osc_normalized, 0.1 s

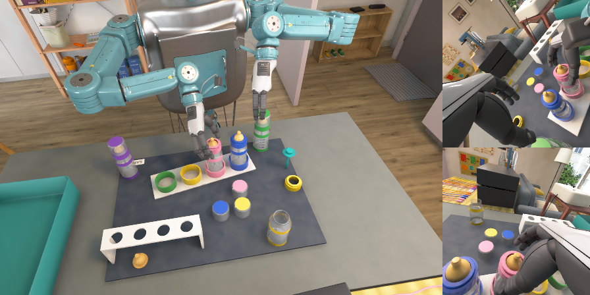R 487 -41 142, 23 39 -89, 87 -50 0, 76, tips 15 1 125, 22 92 126, 4 92 125. L 460 110 230, 0 0 -100, -94 34 0, 63, tips 15 -8 125, 21 -86 126, 4 -86 125. Base. Camera 1061 -136 734, -68 14 -72, 25 97 -5

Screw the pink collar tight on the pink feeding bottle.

[-0.002, -0.006, 0.012, 0.000, 0.000, 0.000, -0.60, 0.000, 0.000, 0.000, 0.000, 0.000, 0.000, 0.000, 0.000, 0.000, 0.000, 0.000, 0.000, 0.000, 0.000, 0.000, -0.31, 0.000, 0.000, 0.000, 0.000, 0.000, 0.000, 0.000, 0.000, 0.000, 0.000, 0.000, 0.000]
